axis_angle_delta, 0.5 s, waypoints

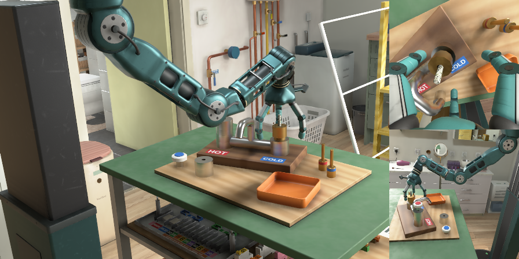R 625 -52 129, 0 0 -100, -76 -65 0, 121, tips 0 -69 152, 59 34 153, -60 35 153. Base. Camera -512 -925 631, 63 70 -32, 73 -68 -6

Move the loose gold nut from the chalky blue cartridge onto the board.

position: 0.4 0.3 -0.1; gripper: 10.8; thumb: 0.0 0.6 0.0; index: -0.5 -0.3 0.0; middle: 0.7 -0.4 0.0
base: 0.0 0.0 0.0
